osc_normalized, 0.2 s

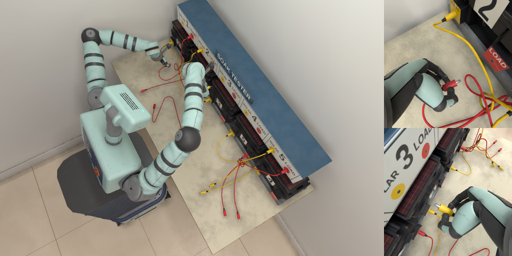R 585 49 235, 39 50 -77, -8 -81 -57, 0, tips 16 31 89, 15 48 91, 5 38 52. L 540 367 49, 37 -53 -76, 0 -82 57, 2, tips 15 -28 90, 16 -47 91, 5 -37 53. Base. Camera 207 -456 1265, 20 32 -93, 87 -49 2

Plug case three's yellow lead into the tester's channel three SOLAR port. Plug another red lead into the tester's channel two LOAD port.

[0.001, 0.002, 0.004, -0.007, -0.003, 0.009, 1.00, -0.003, -0.010, 0.013, 0.000, 0.000, 0.000, 0.000, 0.000, 0.000, -0.003, 0.000, 0.002, 0.000, 0.000, 0.000, 1.00, 0.000, 0.000, 0.000, 0.000, 0.000, 0.000, 0.000, 0.000, 0.000, 0.000, 0.000, 0.000]
